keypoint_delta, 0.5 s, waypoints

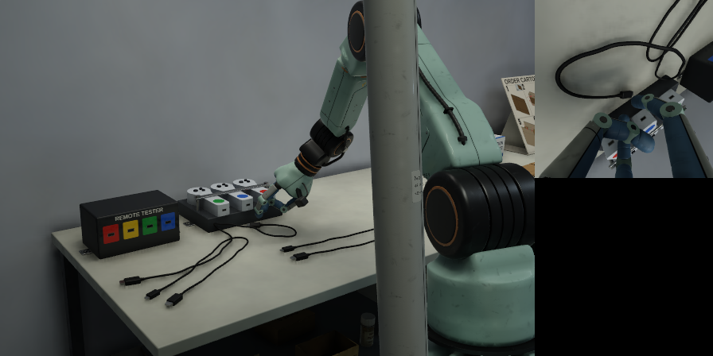R 4 483 1323, -57 80 18, -77 -60 24, 31, tips 0 28 102, 18 11 147, -18 11 146. Base. Camera 525, 0 29 96, 100 -1 0

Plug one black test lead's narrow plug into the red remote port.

R487520498505503501499498505t500500501i500500500m500500500 B500500500
